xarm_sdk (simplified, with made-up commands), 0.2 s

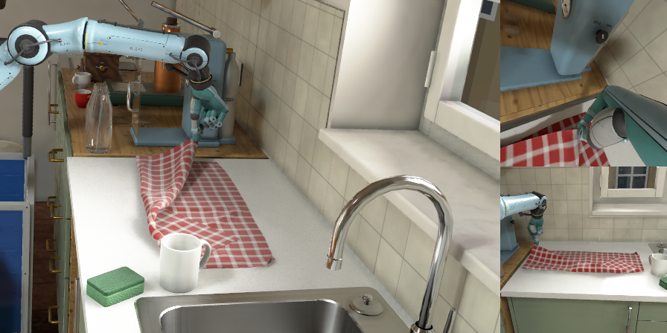R 370 739 91, 16 -20 -97, -59 76 -25, 0, tips 14 50 147, 20 61 150, 8 54 74, -12 51 67, -26 50 61. Camera 2249 284 711, -89 30 -34, 28 95 11
arm.set_servo_cartesian([370.1, 739.3, 91.4, -165.3, 0.2, -142.1])
arm.set_gripper_position(0)
arm.move_thumb(14.4, 49.6, 147.4)
arm.move_index(19.7, 61.2, 149.5)
arm.move_middle(7.8, 54.0, 74.2)
arm.move_ring(-11.9, 50.9, 66.6)
arm.move_little(-26.1, 49.7, 60.5)

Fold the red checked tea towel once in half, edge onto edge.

arm.set_servo_cartesian([362.6, 770.1, 63.9, -163.5, 0.1, -138.1])
arm.move_thumb(18.5, 59.7, 144.7)
arm.move_index(21.6, 49.3, 145.8)
arm.move_middle(7.8, 54.1, 74.1)
arm.move_ring(-12.1, 51.2, 66.2)
arm.move_little(-25.4, 49.2, 60.8)
